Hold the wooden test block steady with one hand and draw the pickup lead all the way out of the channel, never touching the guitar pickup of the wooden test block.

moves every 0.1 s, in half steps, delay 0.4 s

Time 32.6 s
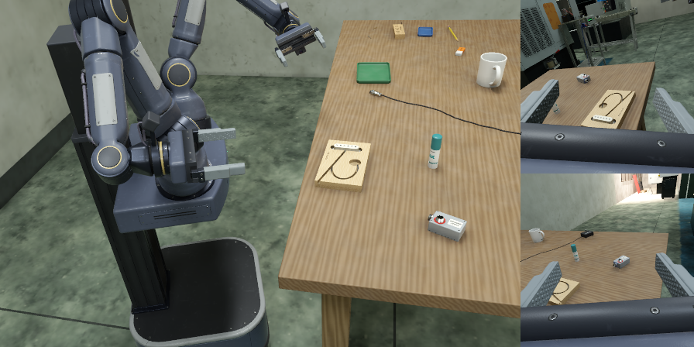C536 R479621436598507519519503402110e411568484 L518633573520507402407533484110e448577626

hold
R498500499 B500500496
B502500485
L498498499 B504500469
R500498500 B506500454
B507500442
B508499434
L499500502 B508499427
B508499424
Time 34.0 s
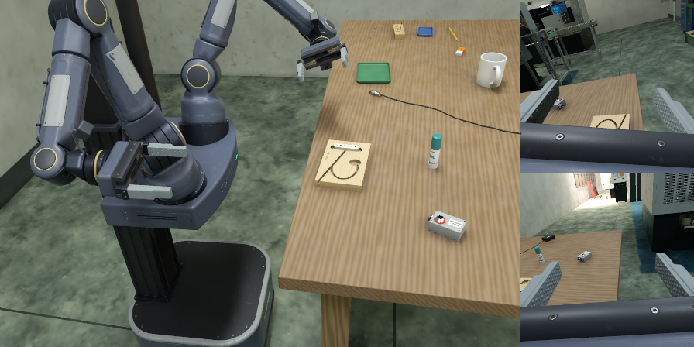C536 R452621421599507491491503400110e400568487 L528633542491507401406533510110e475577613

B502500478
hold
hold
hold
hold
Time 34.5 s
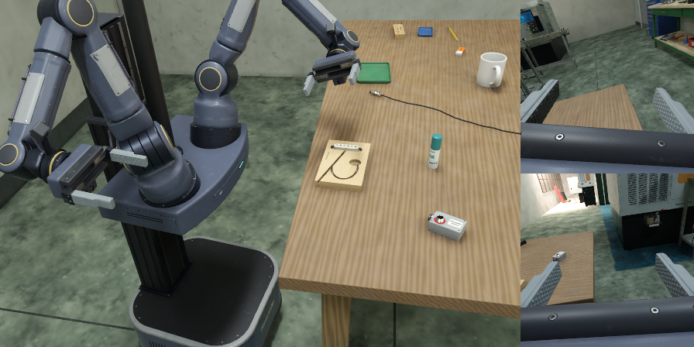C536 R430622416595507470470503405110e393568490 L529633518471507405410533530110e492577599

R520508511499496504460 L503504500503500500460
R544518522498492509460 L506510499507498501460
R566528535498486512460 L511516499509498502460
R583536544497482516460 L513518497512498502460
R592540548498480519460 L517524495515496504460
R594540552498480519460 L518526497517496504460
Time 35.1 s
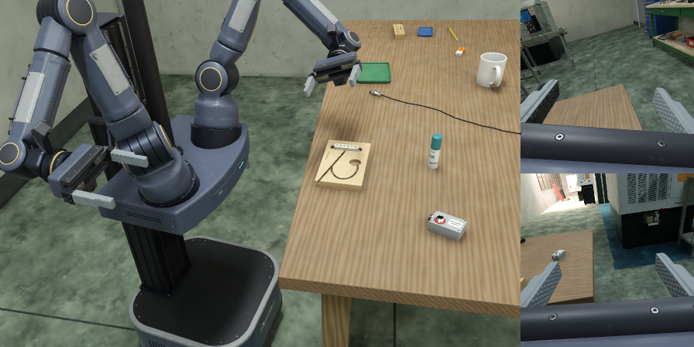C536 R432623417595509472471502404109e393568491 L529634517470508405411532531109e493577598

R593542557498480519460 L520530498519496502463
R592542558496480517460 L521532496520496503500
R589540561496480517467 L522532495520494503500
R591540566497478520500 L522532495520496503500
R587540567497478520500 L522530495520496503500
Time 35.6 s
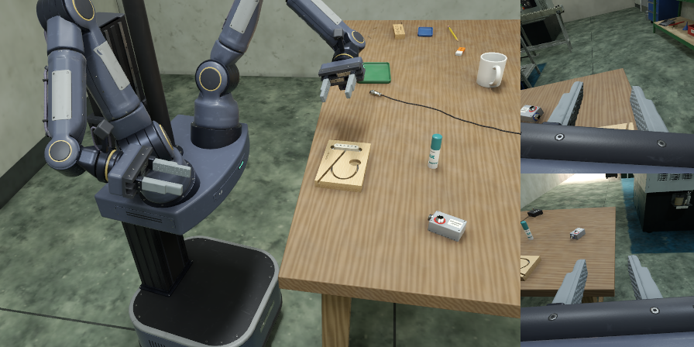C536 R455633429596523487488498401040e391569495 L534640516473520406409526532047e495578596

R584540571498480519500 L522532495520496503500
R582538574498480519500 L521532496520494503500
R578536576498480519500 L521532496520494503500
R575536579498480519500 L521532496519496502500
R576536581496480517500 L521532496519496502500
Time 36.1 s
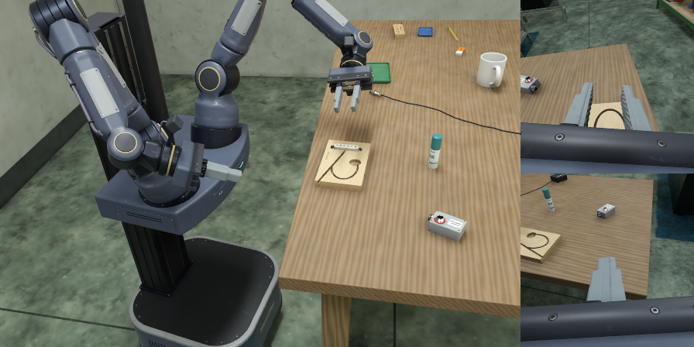C536 R477643443593538503505494400000e388569490 L539648515475534409407518532032e498579592

R573536582497480516500 L521532496520496503500
R573536585499480517500 L519532495520496503500
R572534583498480519500 L518530497519496502500
R569532584496480517500 L517524498516496503500
R561530577497482516500 L513518497513496503500
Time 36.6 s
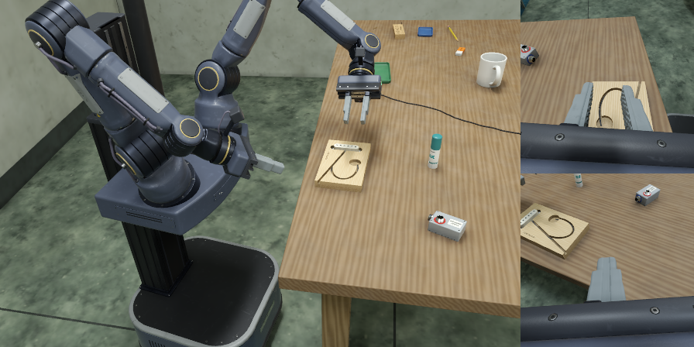C536 R498653462583553518524494403000e395569471 L545656514477549416405509531032e501580587

R556528574499484514500 L510516498512498502500
R544522556498488512500 L508512499507498501500
R531514541499492507500 L506510499504498501500
R518508525499494504500
L500500500503500500500
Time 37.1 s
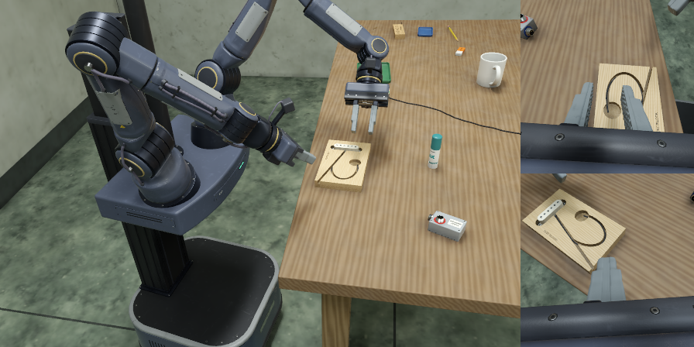C536 R516662483569566530542498409000e419571453 L550664512478561424404502529032e504582582

L499498502
L497498500
hold
hold
hold
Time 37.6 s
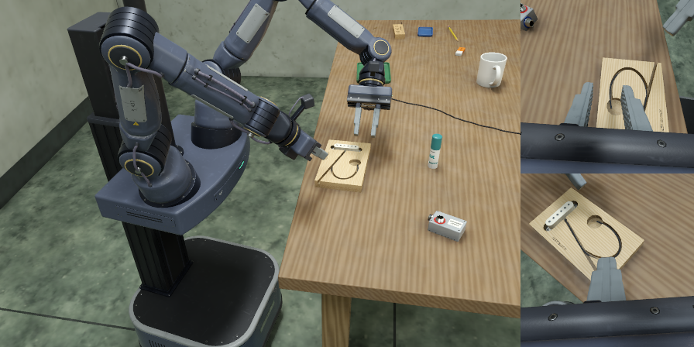C536 R524666493562571534549500413000e432572457 L552666512479564426404500528032e505583580

R497496500 L496498499
hold
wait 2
R505522504 L498506499
R512546507 L498516496
R517564508 L498530493
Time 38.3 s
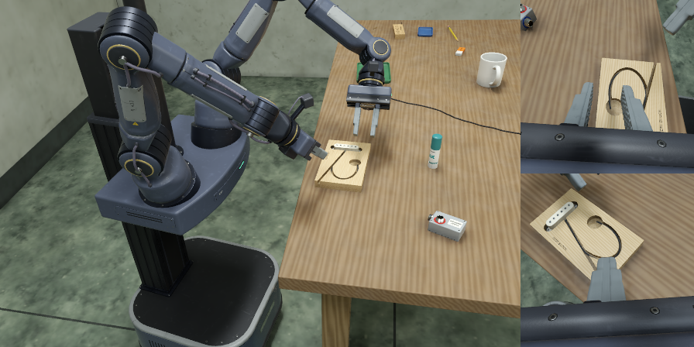C536 R524666493562571534548500413000e432572457 L552666512479565427404500528032e505583580

R518562509500502500500 L495534491
R515556510 L495536491498500499500
R511546509e548552454 L496536492
R506530505501500498500e529536470 L498534493
R502518501 L496528492
R497512500 L495522493
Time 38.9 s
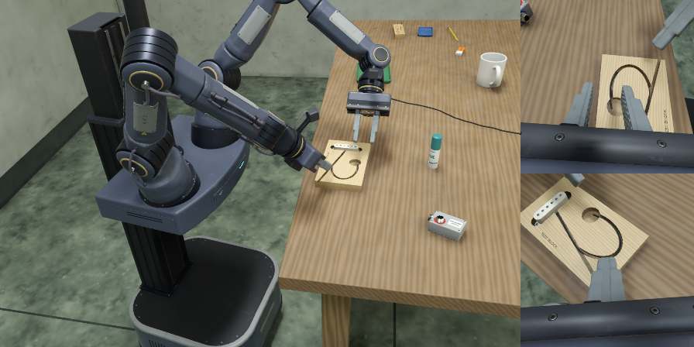C536 R527677494562571534548500412000e443580446 L551671510478565427404500528032e507585578

R497512500 L498514496
L498508499
hold
hold
hold
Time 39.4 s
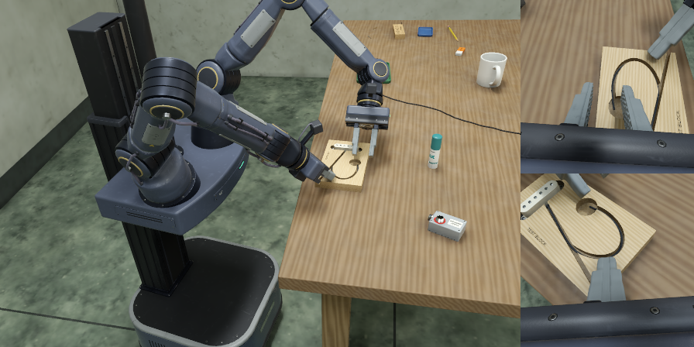C536 R529685495563570534548500412000e450589439 L551680508479564426404500528032e511589577

L500506500
L500516500
L500520500
L500520500
L500516500
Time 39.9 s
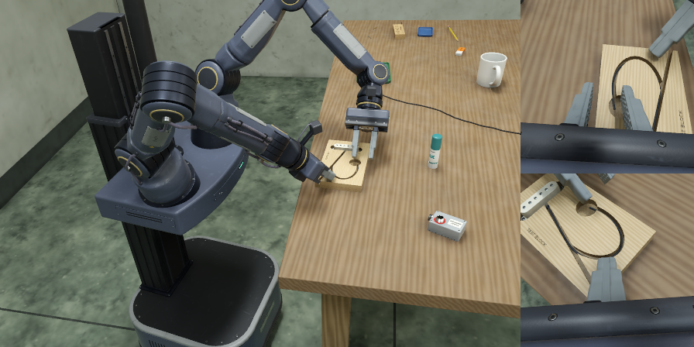C536 R529685495563570534548500412000e450590438 L551681508479564426404500528032e512589576

L497514500
L497508500
L499506502
hold
hold
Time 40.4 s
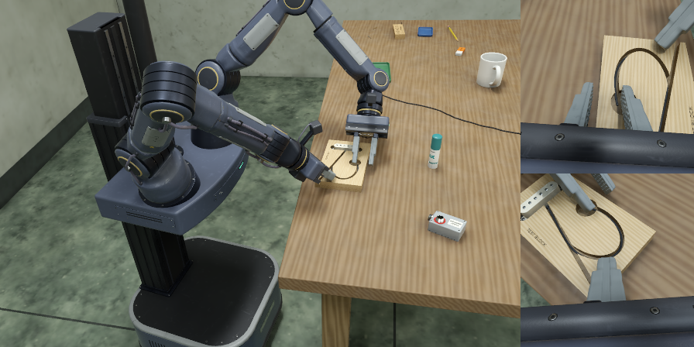C536 R529685495563569534548500412000e450590437 L551686508479564426404500528032e514592576

L497502500502500501489
hold
hold
hold
L500500500
hold
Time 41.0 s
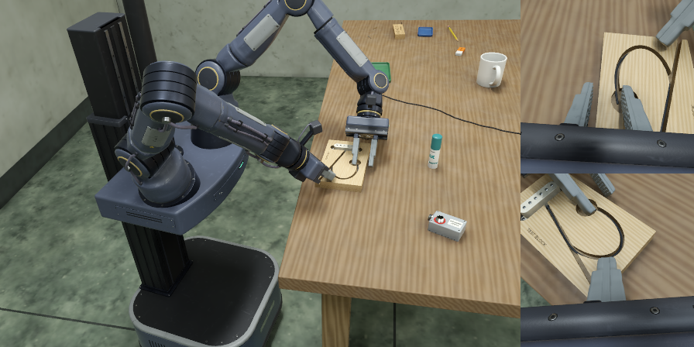C536 R529685495563569534548500412000e450590437 L551687508479564426404500528032e515593575

L501500498
L501496498
L501490498
L500486500
L500486500
L500486500
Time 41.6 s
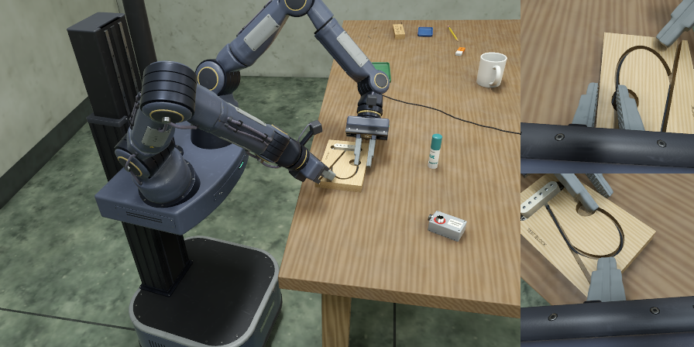C536 R529685495563569534548500412000e450590438 L551687508478564427404500528021e515593575

L498488499
hold
hold
hold
L500498500500500500494
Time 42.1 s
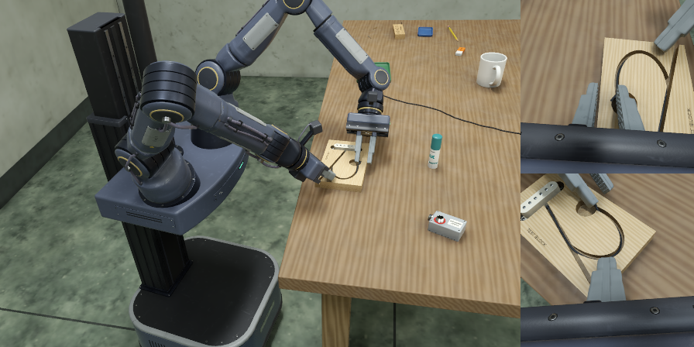C536 R529685495563570534548500412000e450590438 L551684508478564427404500528021e514592575

hold
hold
hold
L497500500
L494498501
L494498501500500500494
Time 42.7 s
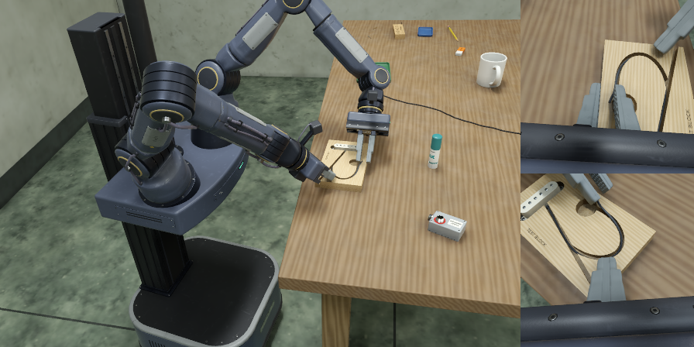C536 R529685495563570534548500412000e450590438 L551684507479564427404500528015e513591575

L496498502
hold
L499498502
L497498500
L494498501
hold
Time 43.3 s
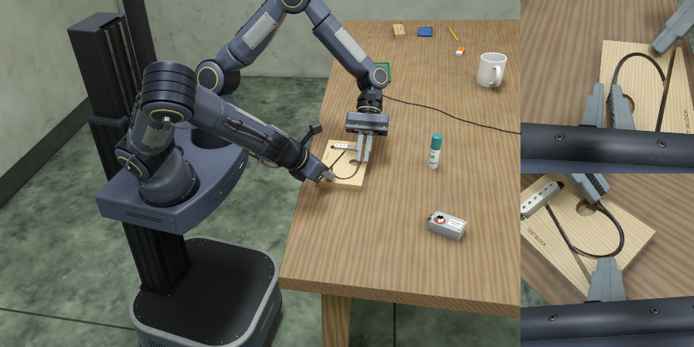C536 R529685495563570534548500412000e450590438 L550684508478564427404500528008e513591576

L497498500
hold
L499498502498500499492
hold
hold
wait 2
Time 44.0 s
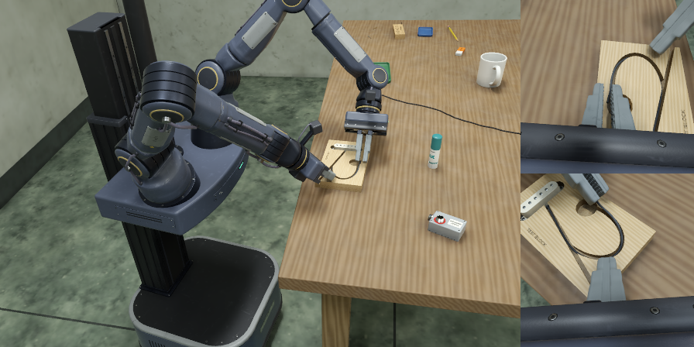C536 R529685495563570534548500412000e450590438 L550684508478565427404500528008e513590576

hold
L498496499
L497488497
L495476496
L493466497
L493462497
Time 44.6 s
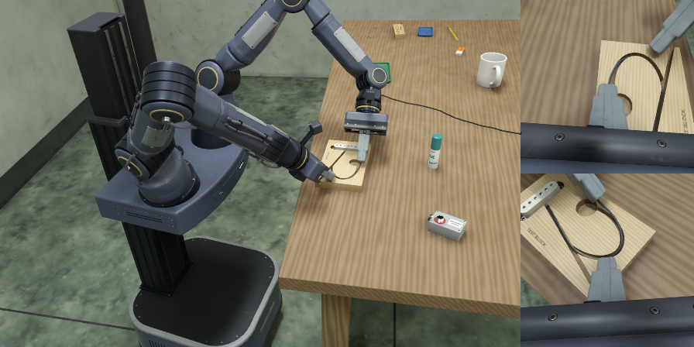C536 R529685495563570534548500412000e450590438 L550683508479564426404500528000e513590576

L491466495
L494476495
L497488497
hold
hold
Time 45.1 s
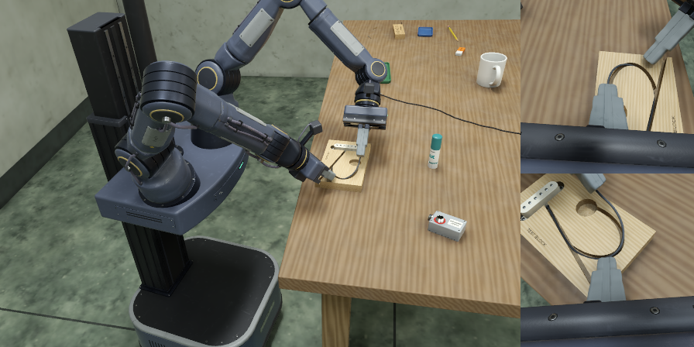C536 R529685495563570534548500412000e450590438 L549677507479564426404500528000e510587577

L502476501
L506450499502500501500
L513428503503498500500
L519418508503498500500
L533412519503498500500
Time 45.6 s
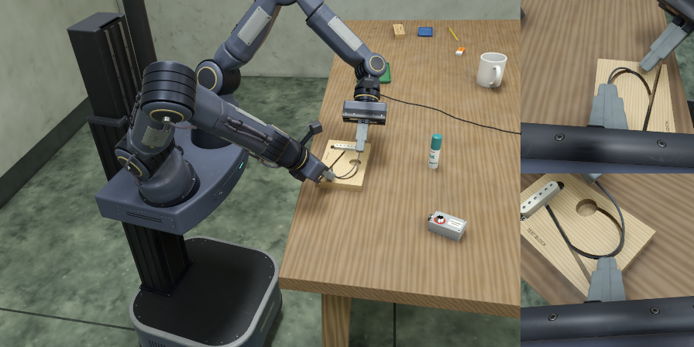C536 R529685495563570534548500412000e450590438 L548674506479564426404500528000e508586577

L547412530504498498500
L563426540504496498500
L577444544506496499500
L593480541506496499500
L599514531506496499500
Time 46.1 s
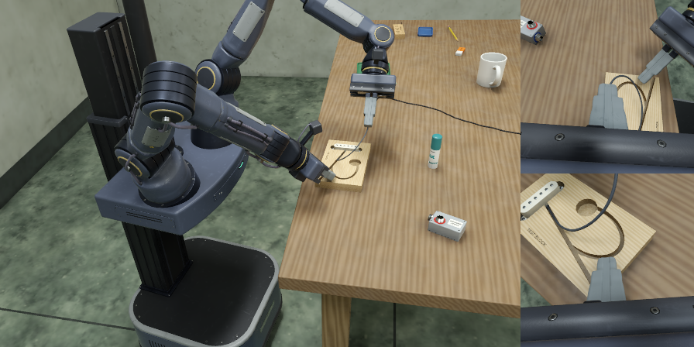C536 R529685495563570534548500412000e450590438 L554654509480566428404500526000e502581579

L593548518506496499500
L582570512504496498500
L566586514503496497500e558572480
L552590521501496498500
L537590530501496498500
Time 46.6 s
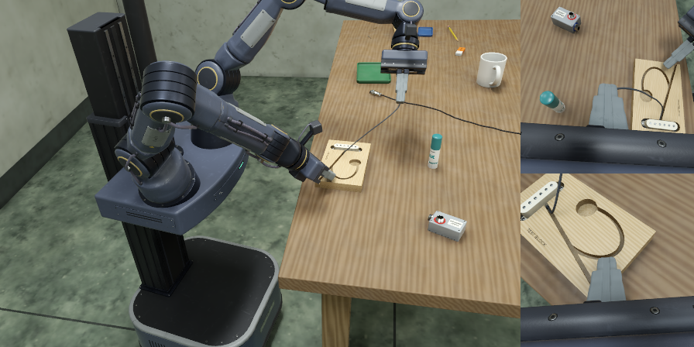C536 R529685495563570534548500412000e450590438 L577648518483570431403499523000e510588577

L527588537503496500500
L508578538504496498500
L494570536
L474554533
L459542526503498500500
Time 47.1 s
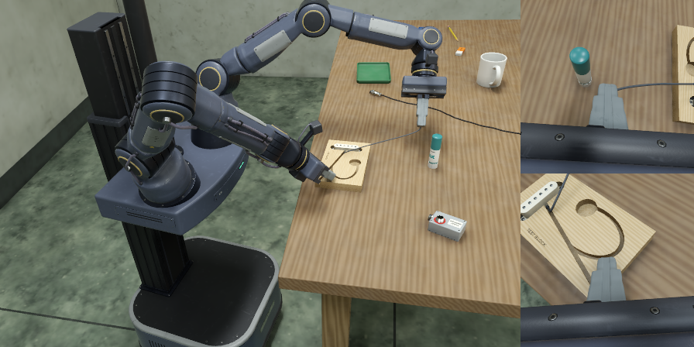C536 R529685495563569534548500412000e450590437 L591668523485572432402499521000e525606574

L448528520
L443520513
L451512510501500498500
L459510506503500500540
L475506503503500500540
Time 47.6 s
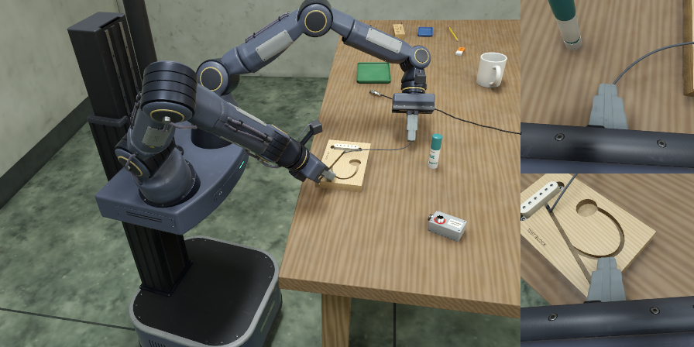C536 R529685495563570534548500412000e450590437 L587686532487573433402499518000e526608578

L490502502500500500540
L499500502500502500540
L500500500500502500540
L498498499500500500500
hold
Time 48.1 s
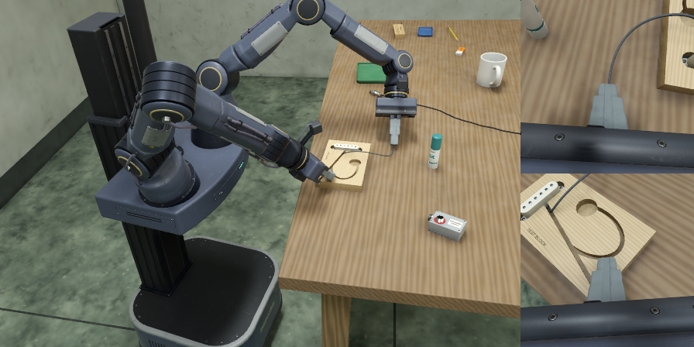C536 R529685495563570534548500412000e450590438 L577689534488574434402500518000e521600580

hold
hold
R491498495 L498482506
R485482493 L494462513
R478460492 L492442522
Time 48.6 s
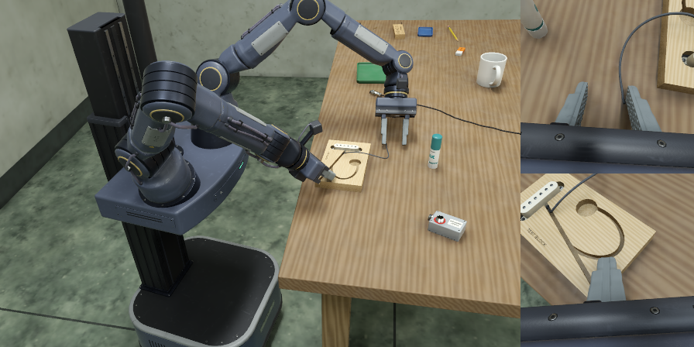C536 R529685495563570534548500412000e450590437 L577689534488574434402500518044e521600580

R472444487 L491430531
R463440483499500502500 L490424538497500500500
R458444479 L487428541496500502500
R456448478 L489430545494500501500
R461458479500500503500 L489438542494500501500
R470468483 L491450534
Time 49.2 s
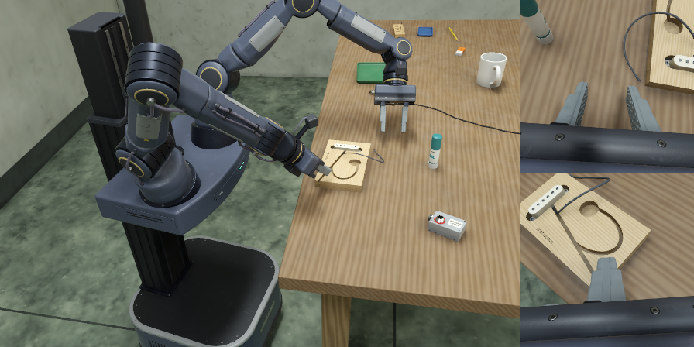C536 R526678493562570534548500412000e442581443 L576679538488574434402500518044e516594583

R478478490 L493466525497500500500
R488490493 L496484512
hold
hold
hold
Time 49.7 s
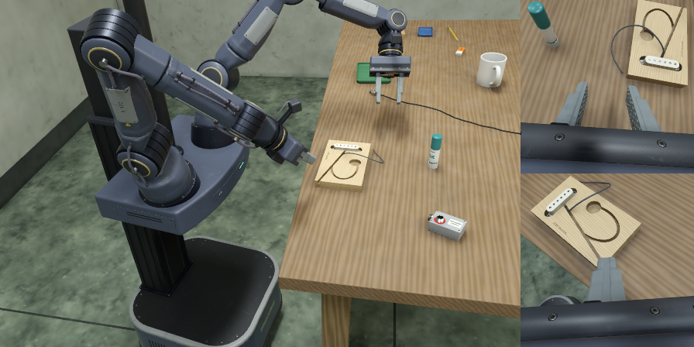C536 R516666488561571534548501412000e423571455 L574662549488572431402500518044e510588589

hold
hold
R497500500
hold
hold
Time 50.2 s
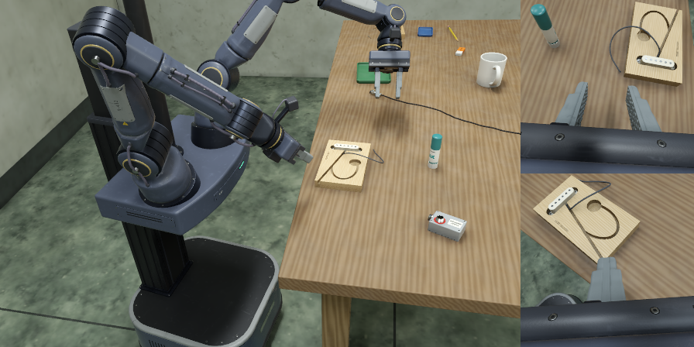C536 R515664487561572534548501412000e421570456 L574660551488571431402500518044e509587590

hold
hold
hold
hold
hold
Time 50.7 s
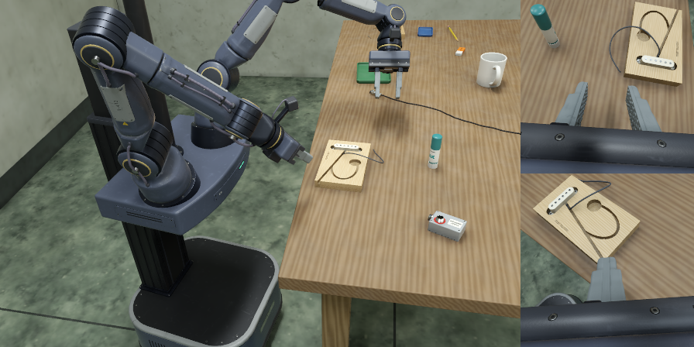C536 R514665487561572534548501412000e421570456 L574660551488571431402500518044e509587590

done
